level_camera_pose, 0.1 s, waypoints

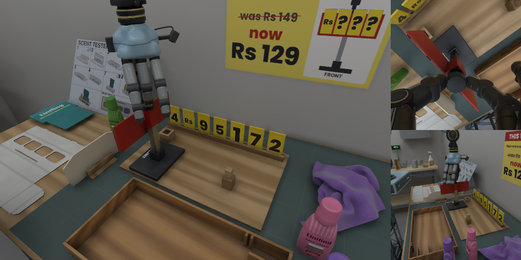R -142 264 542, 0 100 -3, 32 -3 -95, 24, tips 0 -24 175, 30 95 176, 0 23 177, -30 95 176. Camera 1349, -3 57 82, 100 5 0
R465566385500600497532497405024t500500500i500500500m500500500r500500500

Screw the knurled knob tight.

R465566385500600497528497404009t500518493m500468486
